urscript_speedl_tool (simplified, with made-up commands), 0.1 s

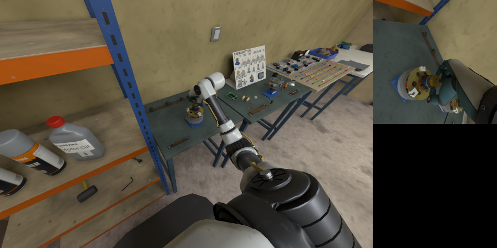R 64 465 593, 17 96 22, -81 1 58, 22, tips 16 21 107, 17 73 108, 7 43 74, -10 40 66, -22 40 58. Base. Head -31 46. Camera 611, 1 73 68, 100 -1 0

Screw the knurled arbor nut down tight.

speedl(in_tool([-0.005, 0.010, -0.003, -0.70, -0.63, -1.64]), a=5)
rq_move(198)
set_thumb([0.000, 0.000, 0.000])
set_index([0.000, 0.000, 0.000])
set_middle([0.000, 0.000, 0.000])
set_ring([0.000, 0.000, 0.000])
set_little([0.000, 0.000, 0.000])
set_base([0.000, 0.000, 0.00])
set_head([0.00, 0.00])
